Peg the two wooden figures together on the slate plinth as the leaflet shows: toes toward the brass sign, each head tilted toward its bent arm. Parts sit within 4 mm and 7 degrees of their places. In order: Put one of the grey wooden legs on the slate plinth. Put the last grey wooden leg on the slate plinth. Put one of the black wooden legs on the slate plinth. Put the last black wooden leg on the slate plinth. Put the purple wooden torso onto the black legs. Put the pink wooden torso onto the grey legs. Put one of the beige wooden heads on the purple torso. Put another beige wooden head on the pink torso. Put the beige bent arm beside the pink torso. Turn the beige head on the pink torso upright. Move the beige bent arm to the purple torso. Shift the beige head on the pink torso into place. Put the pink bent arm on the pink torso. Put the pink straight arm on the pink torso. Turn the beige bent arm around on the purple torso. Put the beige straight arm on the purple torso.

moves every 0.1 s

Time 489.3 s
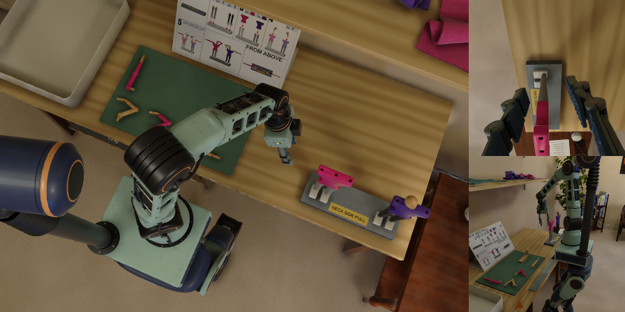C574 R539797341528595485519510598053e472678301

R456528535500505500500
R455530537501505499500
R458531537502506498500
R458532537503507497500
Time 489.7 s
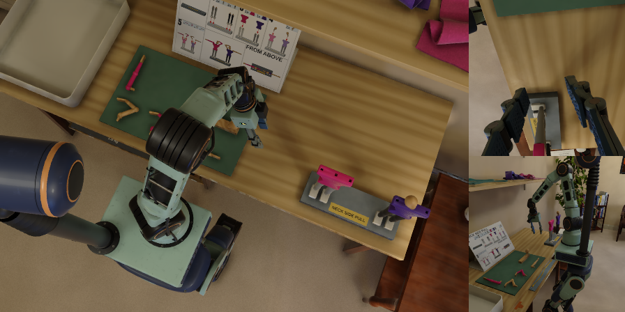C574 R521810357529594483527509596053e480681312

R460532537503507496500e515517540
R461533536503507496500e513520544
R463534535503506497500
R468533531503506497500
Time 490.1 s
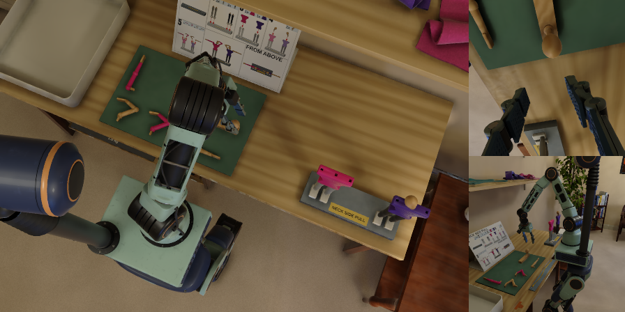C574 R504825373534593484536503593053e485691332

R481530520503504497500
R494525508
R500514501
R501504500
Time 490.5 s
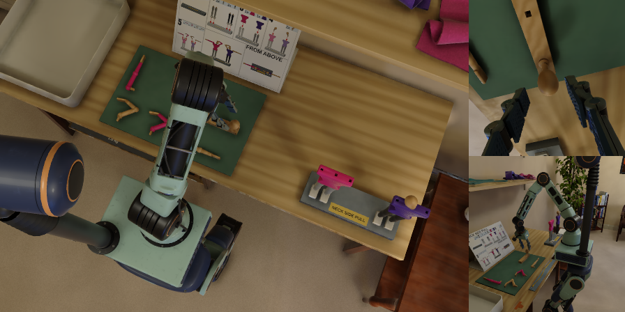C574 R499835379536592484540500592053e484698344

hold
hold
R506511498500501500500
R512521495
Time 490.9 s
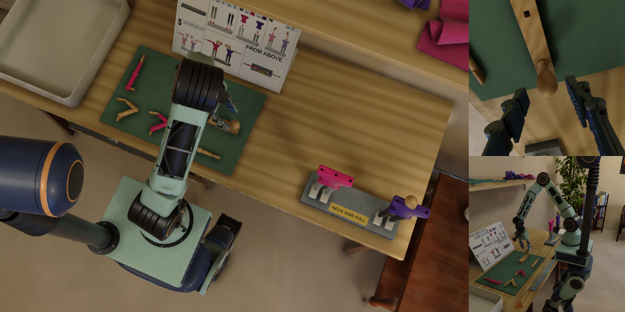C574 R500837379536592485540500592053e485699344

R512524495e510514511
R509521496501500500460e509513510
R505512497501500500460
R501504499500500500460
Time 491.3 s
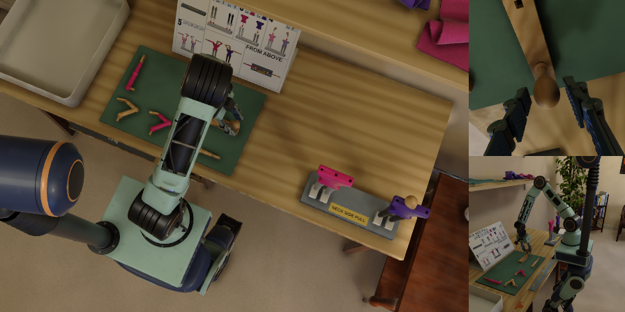C574 R504846377535592485541499591042e488704349

R500500500500500500460
R500499500500500500468
hold
R500498500
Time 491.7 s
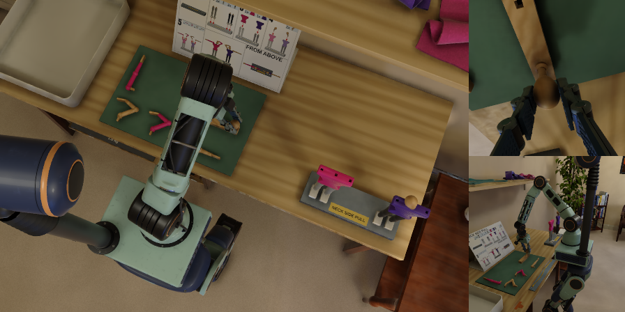C574 R504846377535592485541500591031e488704349

R500487500
R503474499
R514466492500500499500
R527464483
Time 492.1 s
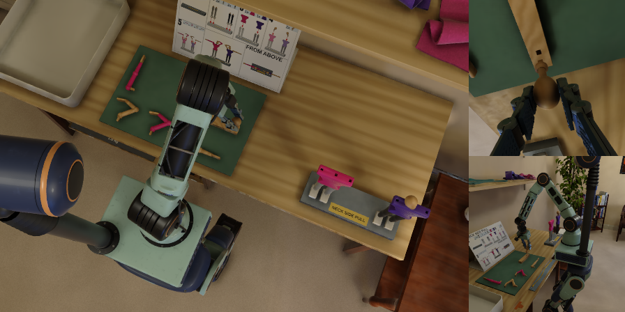C574 R506836376536592485540499591030e487697341

R538465476
R544466472499500499500e501479459
R546466471499500498500e498481460
R546465472e494483464
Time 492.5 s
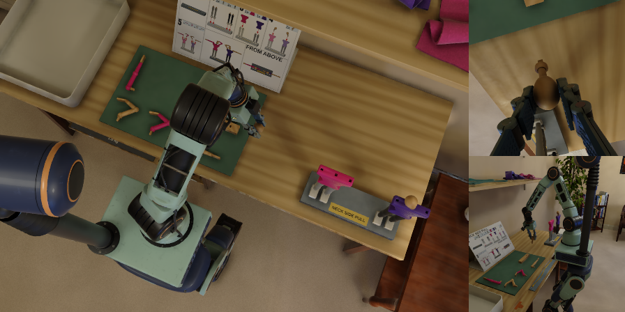C574 R525820363537592485540499592030e486687323

R546464473499500498500e491485467
R545464474500500498500
R544462475
R544459476500500499500
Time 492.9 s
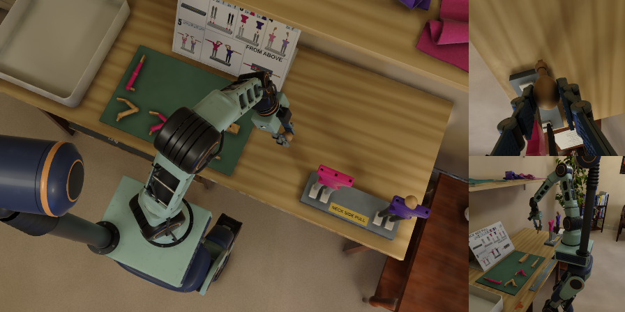C574 R544804351538591485540498591030e482681309

R543458476501500499500
R543458475
R541461470
R539465465499499499500
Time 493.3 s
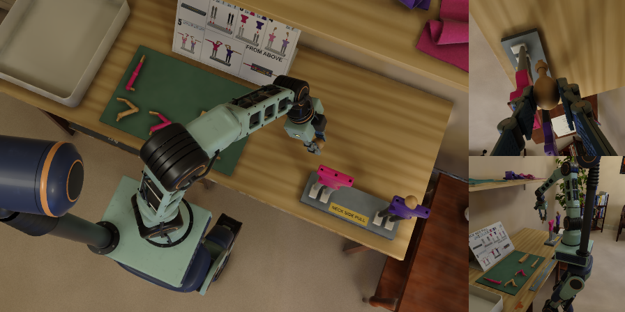C574 R562786339538591486541497591030e477679301

R535471459498499499500
R530479456
R520495466498500499500
R511507480
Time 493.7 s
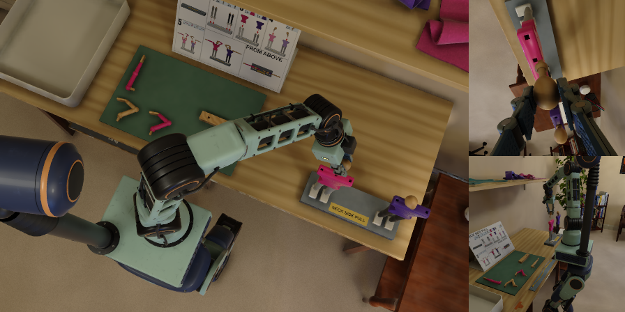C574 R575777322539591485540499592030e476678297

R504508493
hold
hold
hold
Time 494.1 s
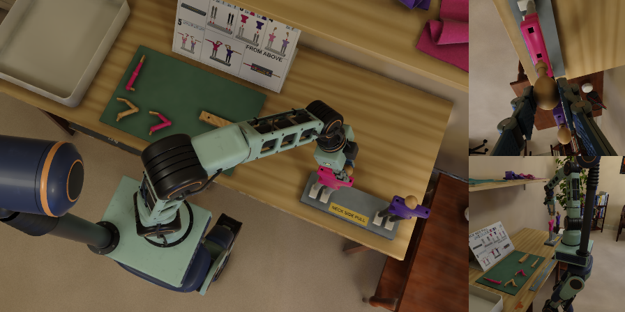C574 R576779320539591484540500592030e477678298

R500500500
R502502499500500501500
R505505497
R507508496500501502500
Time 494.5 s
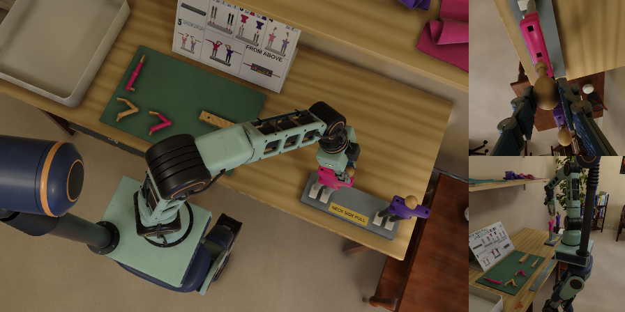C574 R577781319538591483540500592030e479679298

R507509495
R506508496
R503507499500500500500
R500506500
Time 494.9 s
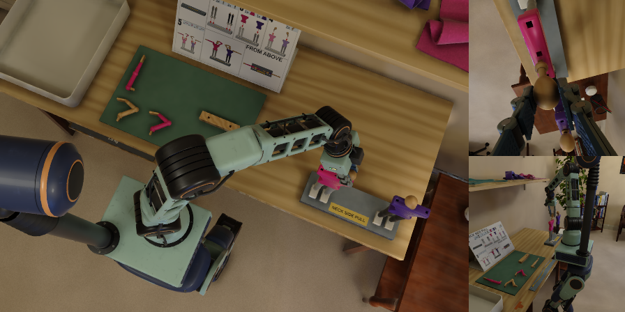C574 R579784318537591483541501591030e483680298

R499506500
R499507500
R499510500
R499510500
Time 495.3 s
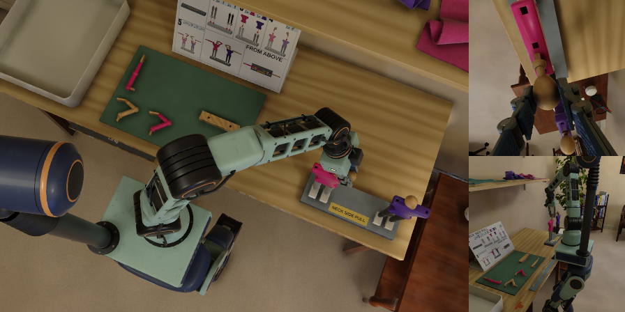C574 R579786318537591483541501591031e484680298

hold
hold
R499501501
hold
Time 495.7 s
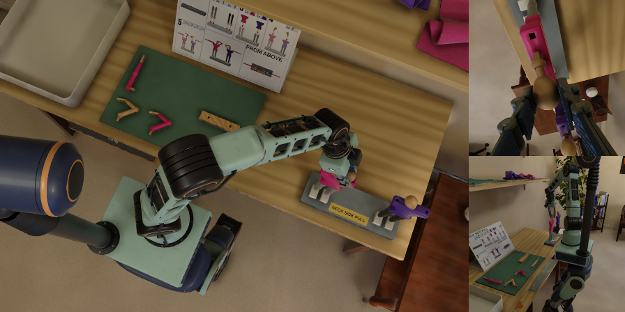C574 R579787318537592483541501591030e484680298

hold
R500505500
R500509500
hold
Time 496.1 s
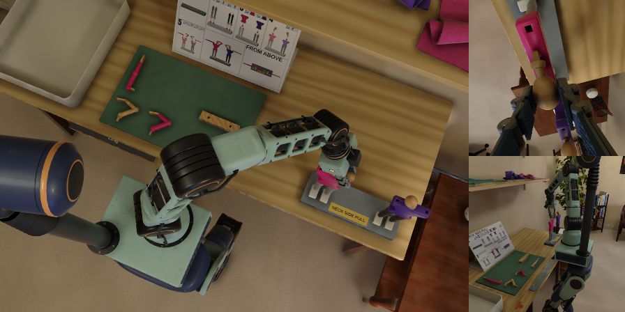C574 R579789318537592483540501591031e485681299

R500501500500500500521
hold
hold
hold
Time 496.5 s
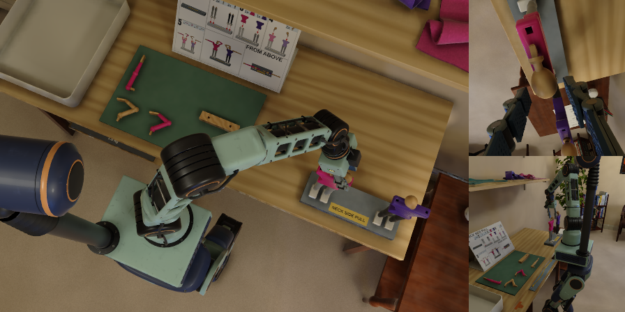C574 R579789318537592483540501591052e485681299

hold
hold
R499498500
R495488502
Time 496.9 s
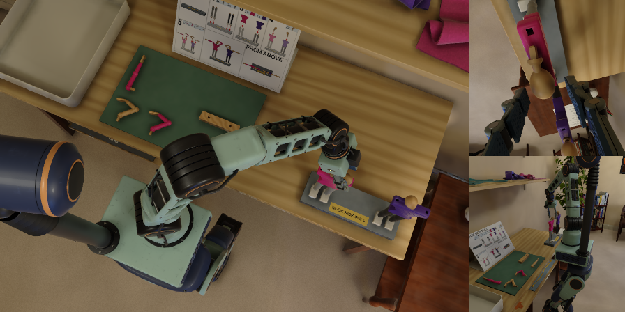C574 R579788318537592483541501591052e485681299

R490479506501500501500
R482485516504499503500
R476499526508499506500
R471514536512498509500
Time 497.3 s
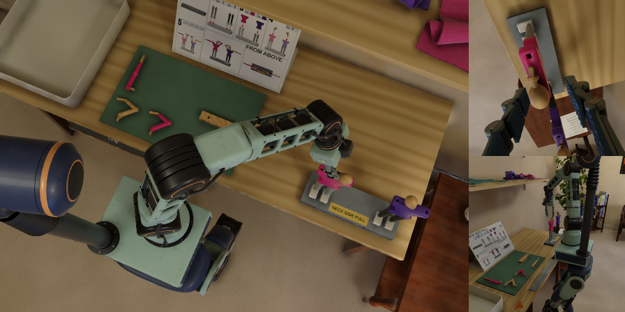C574 R570784327531595492539495592052e479679298

R468525541515498511500e507502497
R468531543516497512500
R469532543517497512500
R468533544517498512500
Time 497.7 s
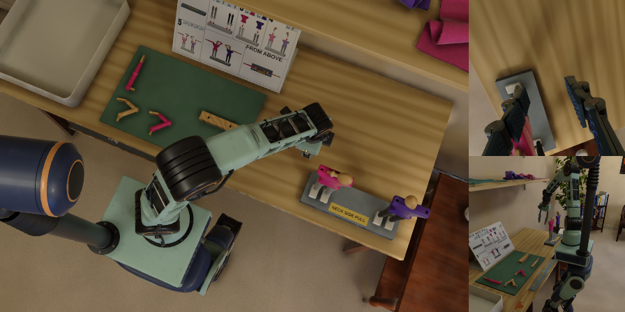C574 R556798346514598516538480590052e483680297

R469533543517498511503
R469534543517498511500
R469534542516499510508
R469534542515501508500e540520491
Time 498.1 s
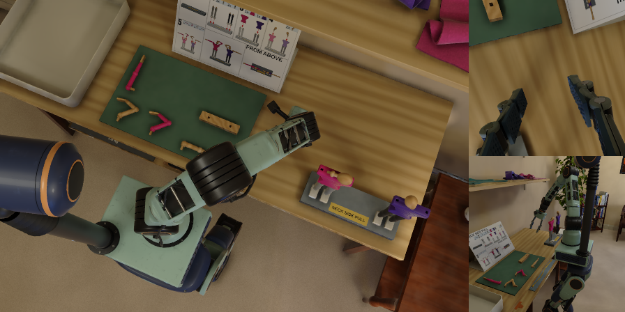C574 R542813365499592538540465585060e496685296

R469534542514503506505
R469533542513506503500
R470532541511509500506
R472529536507512497500
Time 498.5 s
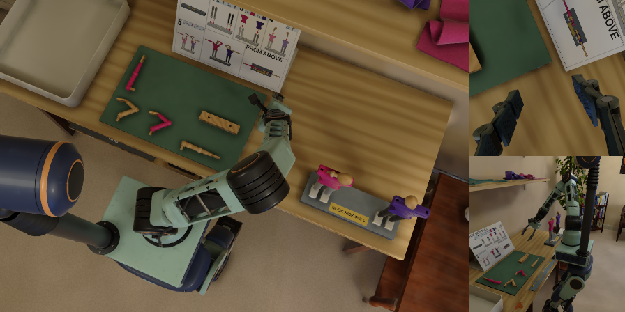C574 R530827384501584554550453573071e513696295

R475525530503515494506
R477521525499518491500
R478517520496521489506
R468515516495525491500
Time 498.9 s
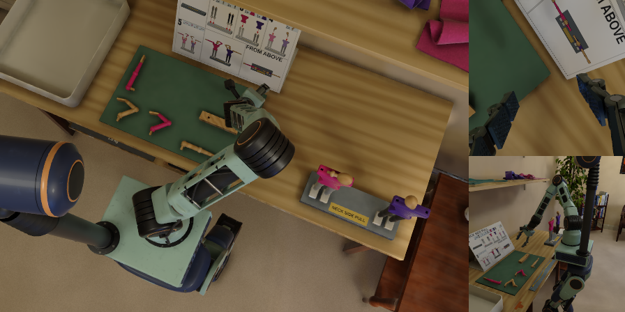C574 R519835395527583548562447558082e517703313

R456513513494527494506
R446510509493526499500
R439507506494525503506e471514553
R438505503495524506500e477516541
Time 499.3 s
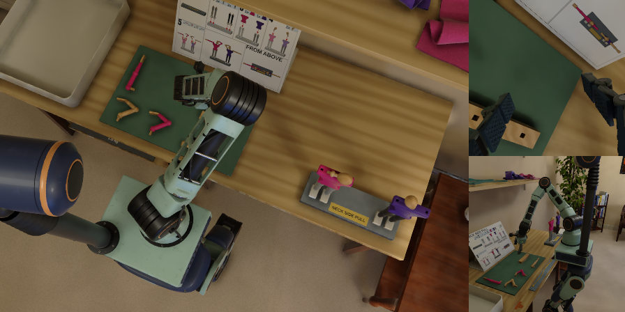C574 R495839399541587527581451533094e505708341

R437504502496523508506e479515534
R438503502498521510500e481514527
R438502501498520511500e484513523
R438501500499519512500e486513520
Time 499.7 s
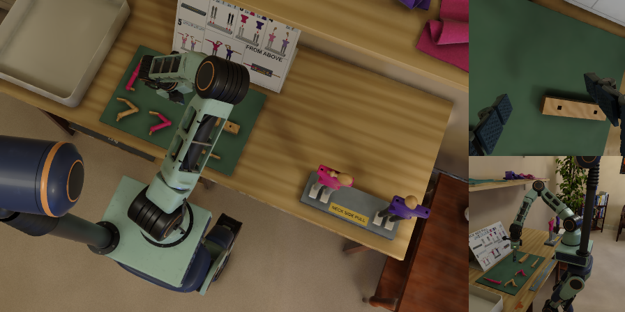C574 R468840400534593512594465506099e496714353

R437501500499519512500e487512518
R437501500499519513500e486513517
R438501500499519513500e486512516
R439501500500519512500e486512515
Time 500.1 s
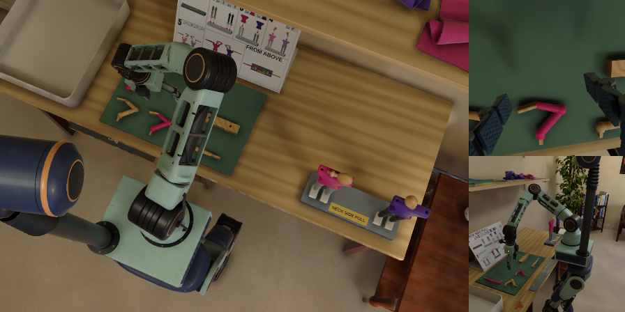C574 R440841400518598503596483478099e489719361

R438502500500519512500e484513515
R440503500500517512500e484513514
R447505500500515511500
R464511500500510507500
